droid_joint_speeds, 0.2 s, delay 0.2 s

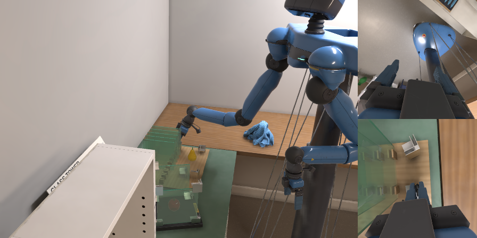R joints 39 17 72 11 -68 -27, 529 -526 62, 40 -10 -91, -24 -97 0, 11. L joints 1 -50 143 0 -100 -1, 118 216 137, -12 0 -99, 0 -100 0, 94. Torso joints 806. Base. Camera 790 1391 1060, -13 -91 -40, -99 13 2

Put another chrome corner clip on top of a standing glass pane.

[-0.09, 0.14, 0.34, -0.56, -0.43, 0.37, 1.00, -0.04, 0.01, 0.00, 0.00, -0.02, 0.04, 0.00, 0.000, 0.000, 0.000, 0.00]
